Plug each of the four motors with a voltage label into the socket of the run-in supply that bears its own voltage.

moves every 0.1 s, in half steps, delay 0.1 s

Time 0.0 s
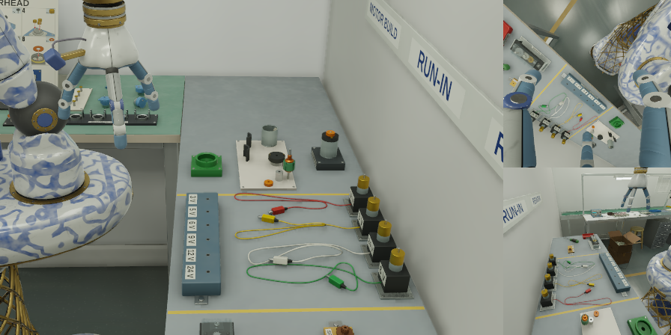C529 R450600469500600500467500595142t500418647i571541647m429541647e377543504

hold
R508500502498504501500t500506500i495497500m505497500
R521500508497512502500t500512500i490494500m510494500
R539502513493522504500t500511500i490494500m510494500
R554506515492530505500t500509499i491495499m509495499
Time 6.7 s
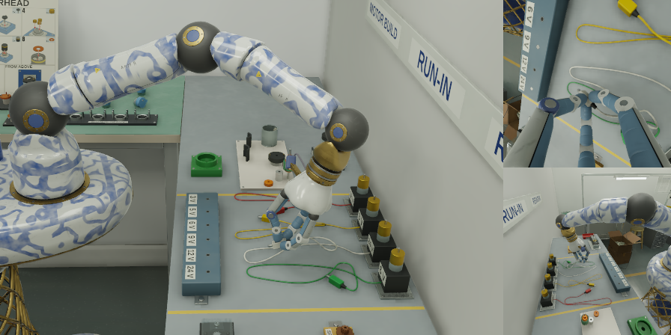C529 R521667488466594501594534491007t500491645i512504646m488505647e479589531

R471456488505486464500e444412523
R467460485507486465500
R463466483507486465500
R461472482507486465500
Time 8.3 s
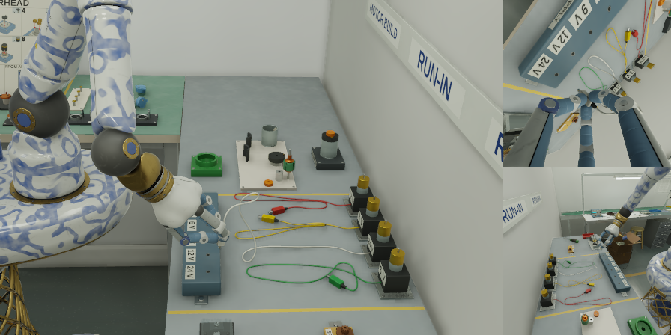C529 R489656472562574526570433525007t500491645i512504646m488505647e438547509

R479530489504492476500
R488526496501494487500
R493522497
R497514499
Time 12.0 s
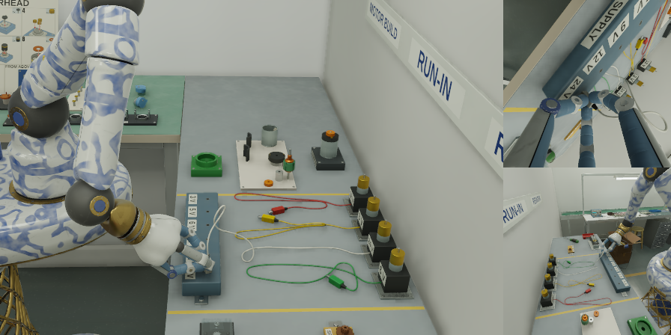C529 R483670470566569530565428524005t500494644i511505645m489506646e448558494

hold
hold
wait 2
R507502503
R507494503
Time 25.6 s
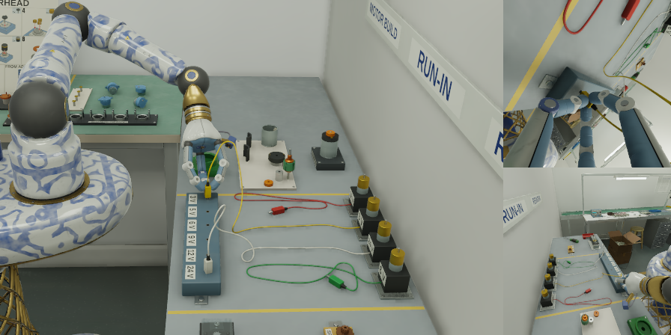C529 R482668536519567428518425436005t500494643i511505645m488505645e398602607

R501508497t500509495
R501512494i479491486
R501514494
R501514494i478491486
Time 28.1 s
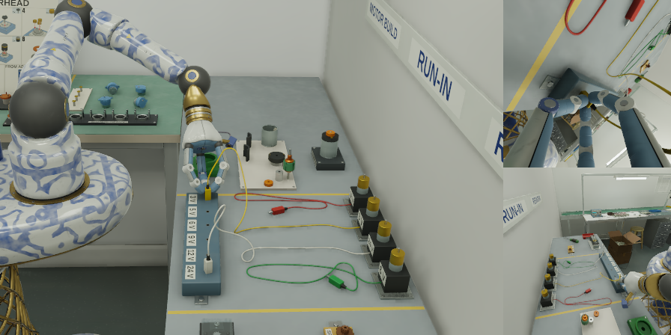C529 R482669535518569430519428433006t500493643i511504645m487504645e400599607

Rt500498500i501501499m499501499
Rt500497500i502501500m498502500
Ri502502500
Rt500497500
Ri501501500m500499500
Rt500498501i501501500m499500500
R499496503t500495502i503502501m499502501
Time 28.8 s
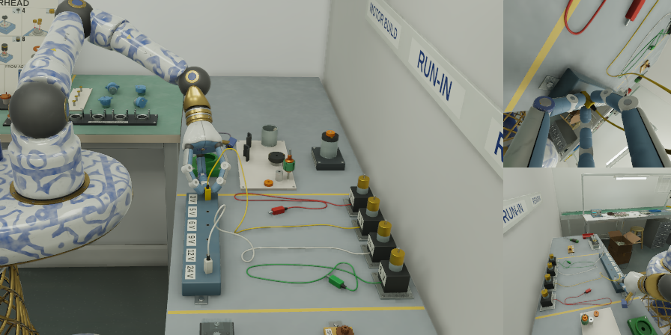C529 R483669535518569430519428433014t500488643i514507645m484506645e400599607

R498490508t500493503i503503501m499503501
R496480517502498503500i503503501m499504501
R496472524504492507500t500495502
R496464528508484514500m499502501
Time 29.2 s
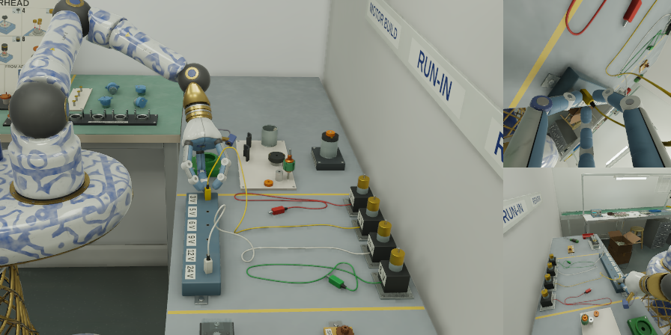C529 R482667537518570430520428433021t500482645i517509646m483508646e398598606

R495458529511478521500
R497456530511474526500
R501454528511474526500
R503452527511474526500
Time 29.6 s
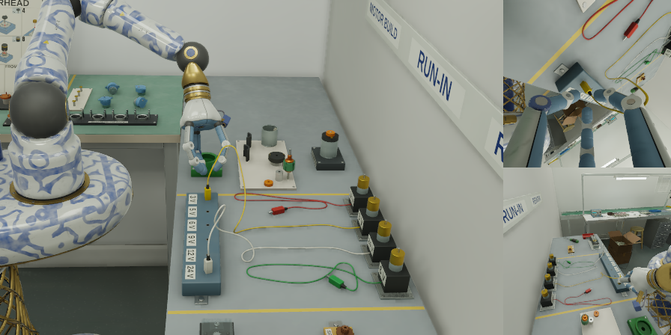C529 R481659544517577439539437433025t500479646i518510646m482510647e396584601

R507452526511474526500
R514452522511474526500
R521452518511474526500e528448461
R526456512511474526500
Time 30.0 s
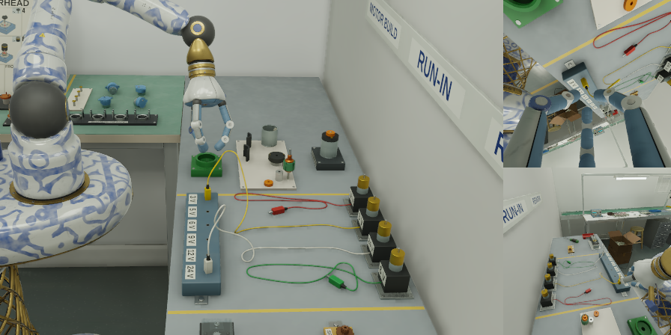C529 R483649549513585449563453438025t500479646i518510646m482510647e398570592

R533460508513474525500
R542466500513474525500
R547474492511474526500
R551484487511474526500
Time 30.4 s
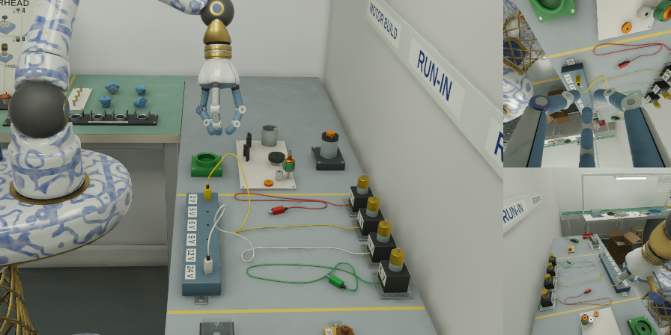C529 R489641551505591458581472449025t500479646i518510646m482510647e408560583

R553494483513474525500
R551504480513474525500
R550510478513474525500
R547516477513474525500
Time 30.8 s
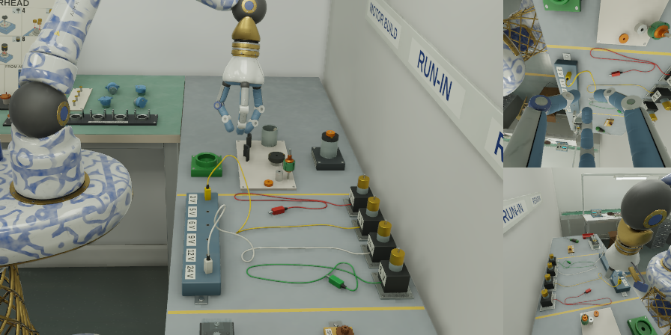C529 R500639548495594466593493465025t500479646i518510646m482510647e425559576

R547520477513474525500
R545526477513474525500
R541528479513474525500
R539532480513474525500
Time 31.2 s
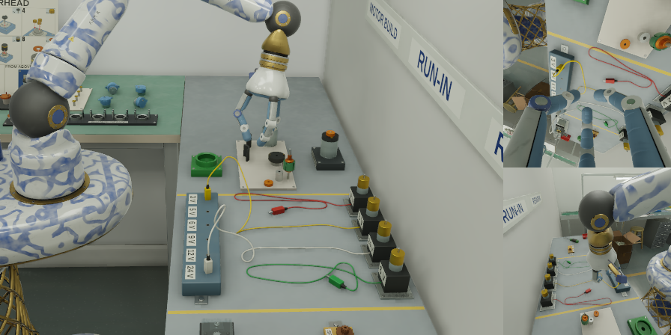C529 R510643544482594472598514484025t500479646i518510646m482510647e443564570

R538536481513474525500
R535540480513474525500
R532542483513474525500
R526544486513474525500
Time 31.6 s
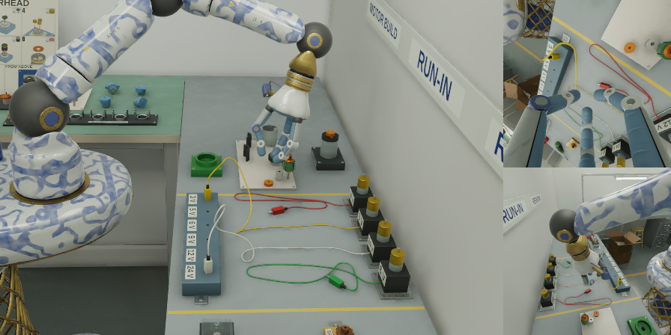C529 R517651540469592476594533505025t500479646i518510646m482510647e458574564

R525546487513474525500
R521550489512474523500
R518552491512476523500
R513550494511482517500
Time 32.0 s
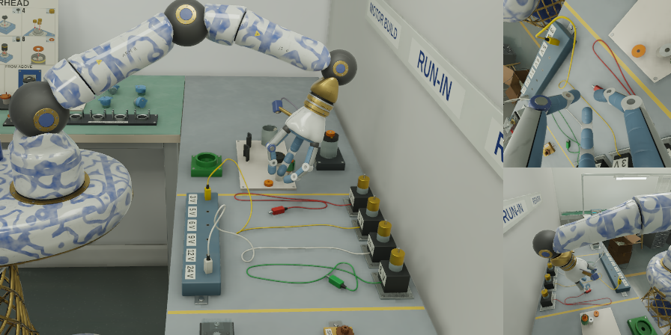C529 R522661537456587477583549526025t500479646i518510646m482510647e471587557

R510548496506490510500
R503538498502496503500
R502526499500498500500
R502514499
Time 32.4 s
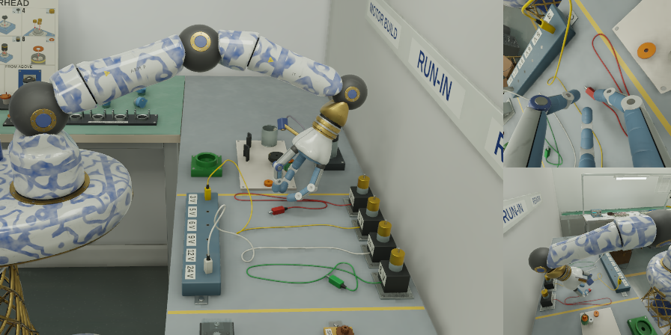C529 R524671536450584477576555536025t500479646i518510646m482510647e477598554

R500506500
R500502500
hold
hold
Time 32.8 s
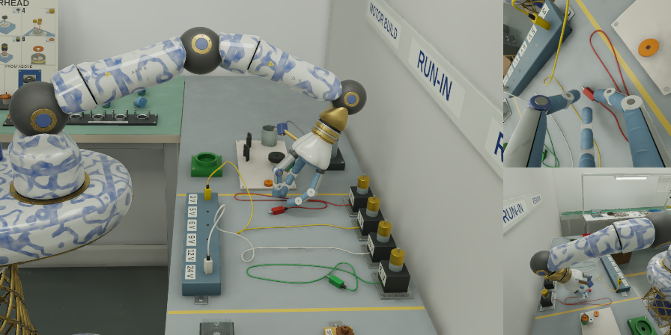C529 R524673536451584476576555536025t500479646i518510646m482510647e477598554

hold
R495512496
R490526492e497504511
R491528494e497506511
R495520496t500502500i499500500m502499499e499506506
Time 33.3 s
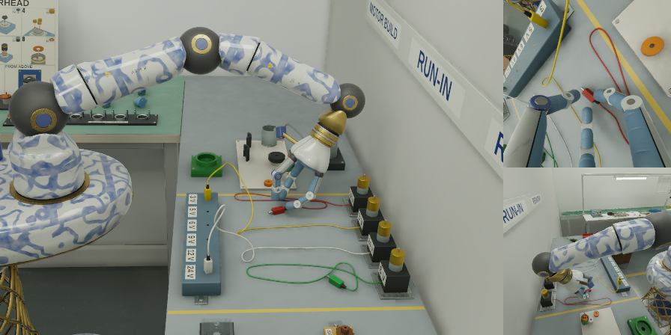C529 R524675535451584477576555536025t500479646i518510646m482510647e477599555

R497514499t500503499i496498499m505497498
R500510500t500501500i499500500m501499500
Rt500502499i497499499m503498499
Rt500500501i501501501m499501501
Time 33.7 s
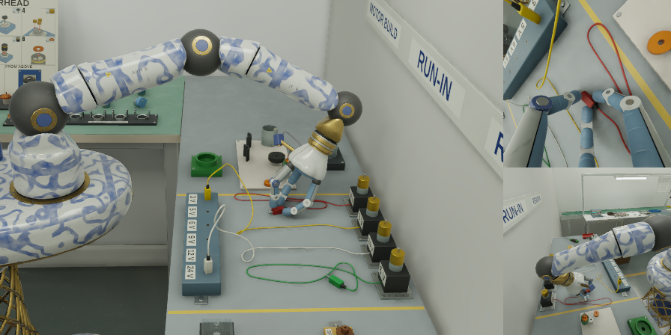C529 R523679535451584476576555536020t500481646i516509646m485509646e477600555

Rm498501501
Rt500503501i498499501m503499501
Rt500505500i497498501
Rt500505500
Rt500501499i499500499m501500499
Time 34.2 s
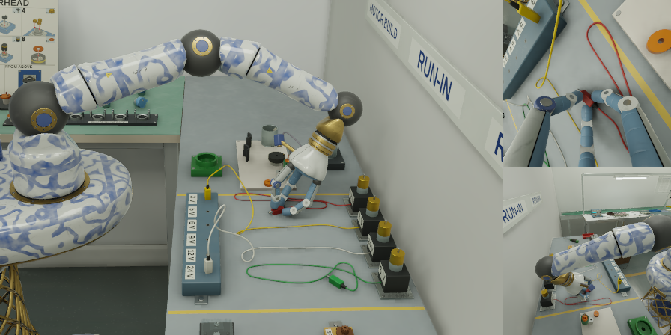C529 R523679535451584476576554536015t500485647i514508647m487507647e477600555

Rt500503498i495498497m505498497
Rt500506497i491496495m509495495
R498498501t500506497i491495495m510495495
R498492501
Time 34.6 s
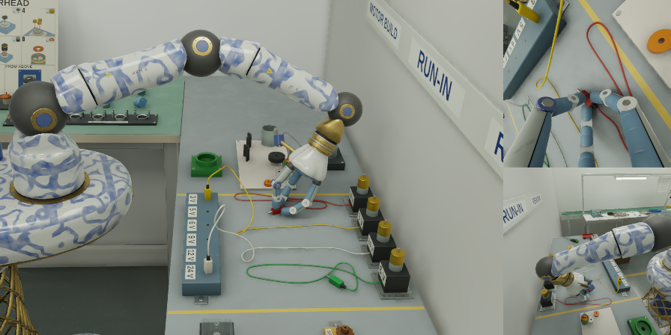C529 R523679535451584476576554536010t500489645i513506645m488506646e477600555

R500480500i491497496
R501466497
R497448495504500495500
R493430493510498486500
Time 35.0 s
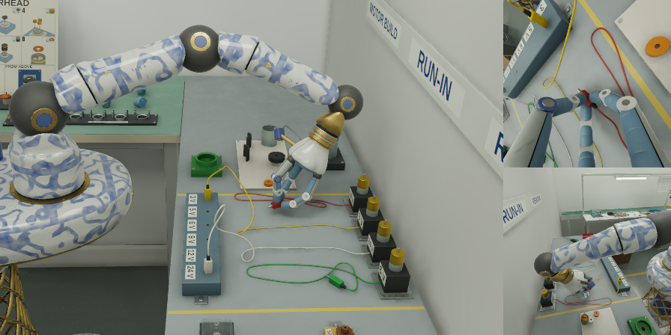C529 R523674535451584477576554536008t500490644i513505645m488505645e476598555

R486414485515494479500
R480406475518494472500
R474404467520494468500i491498496m509498496e420378482
R466408457522492467500e413384470
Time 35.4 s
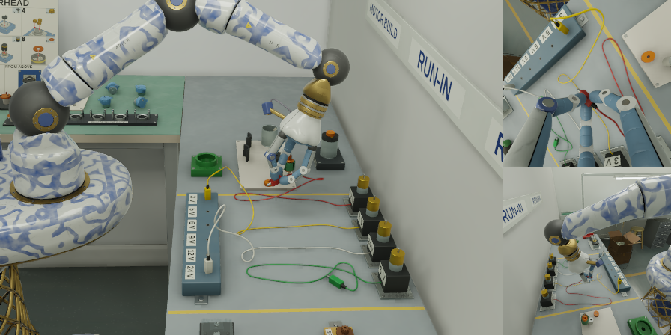C529 R520656531467594486582535544008t500490644i513505645m488505645e466577554

R460416447523492469500e409394456
R453424440523492469500i490498496
R450434435521492470500
R447442430521494470500
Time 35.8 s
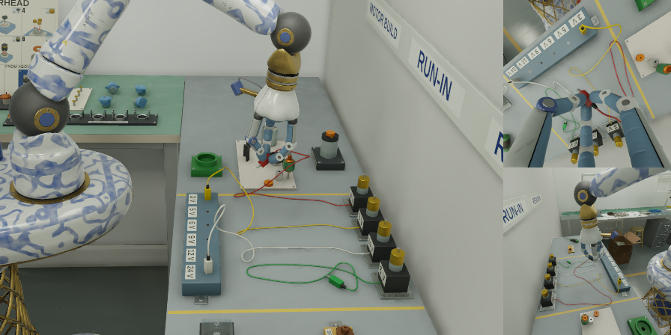C529 R512639520492600502585506553008t500490644i513506645m488505645e447553545

R443452425523494469500m510498495
R440462419522492467500t500502499
R439472418520492468500
R436486417521494470500i490498495
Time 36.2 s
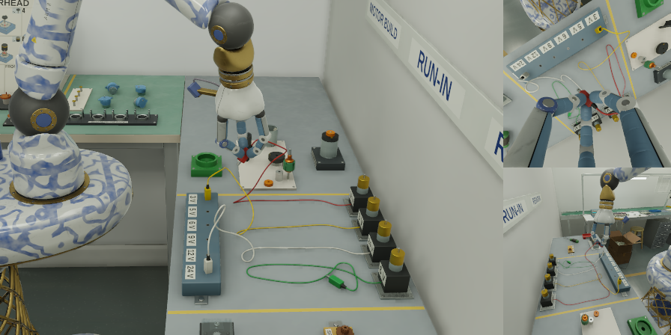C529 R500630504515597518579477556008t500490644i513506645m488505645e425541529

R439504418521494470500
R441526421523492469500
R450552432523490469500
R463576448522492467500
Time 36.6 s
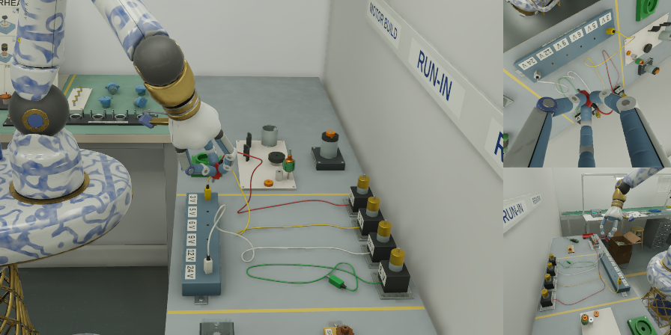C529 R487632488535587535569451554008t500490644i512506645m488505645e417539521

R478592464521492466500
R489600479521492466500i490499495
R495596489518494472500e602572422
R498582497512496481500m511498495
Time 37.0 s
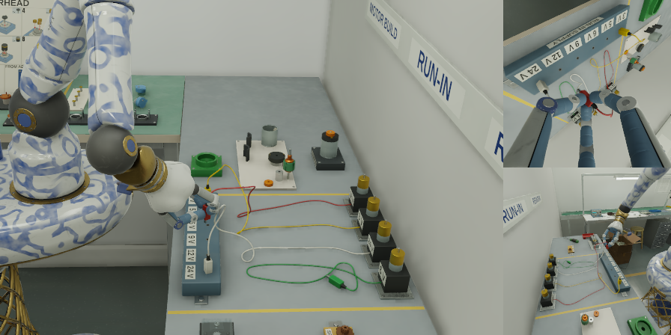C529 R483652481551570550551428547008t500490644i512506645m488505645e439548509

R499560503505498490500t500503499i491496496m509496496
R499538503
R500520500
R500508500t500504498
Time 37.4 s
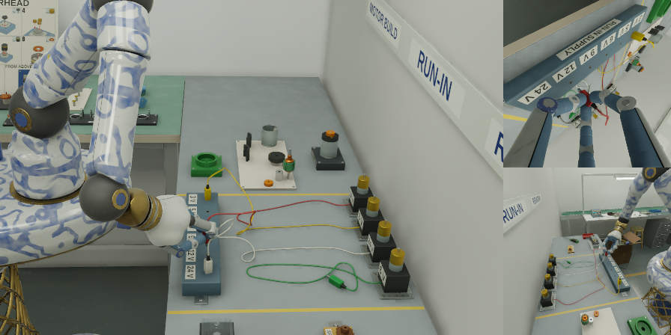C529 R483663482555564554546423545008t500490644i513505645m488505645e451559498

Rm510497495
hold
hold
hold
R502506499
